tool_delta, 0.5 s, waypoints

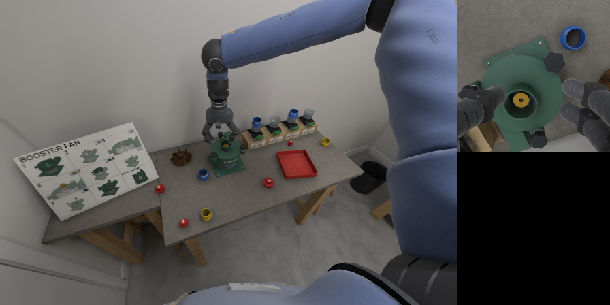R -38 530 582, 0 100 1, -100 0 8, 64, tips 0 -44 176, 15 42 178, -15 43 178. Base. Camera 1536, 0 73 69, 100 0 0

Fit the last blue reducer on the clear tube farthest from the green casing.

R568585549499501501501t500500500i500501500m500500500 B500501500
